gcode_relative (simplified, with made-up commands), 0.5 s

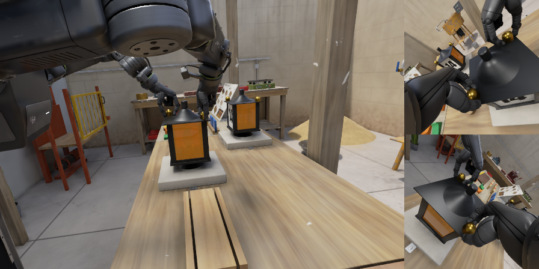R 550 -40 220, 0 -1 -100, 19 98 -1, 22, tips 13 22 105, 20 57 105, 5 57 105, -9 34 55, -18 33 50. L 474 106 220, -1 -1 -100, -100 -5 1, 22, tips 12 -22 105, 20 -56 105, 5 -56 105, -8 -34 55, -18 -33 49. Base. Camera 291 -609 339, 38 88 -28, 91 -41 -8

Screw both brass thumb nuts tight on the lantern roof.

T1 G91 G1 X-0.4 Y-0.1 Z0.2 A-0.1 B-0.1 C-13.5 S3.9
T1 M100 (thumb) 1.1 10.0 -2.8
T1 M100 (index) -0.9 -5.9 -1.1
T1 M100 (middle) 0.2 -5.3 -1.6
T1 M100 (ring) 0.0 0.0 -1.5
T1 M100 (little) 0.8 0.0 -1.6
T2 G91 G1 X-0.5 Y-0.4 Z0.5 A-0.1 B-0.1 C-13.6 S16.6
T2 M100 (thumb) 0.5 2.8 0.2
T2 M100 (index) 0.2 7.5 0.1
T2 M100 (middle) 0.0 0.3 0.5
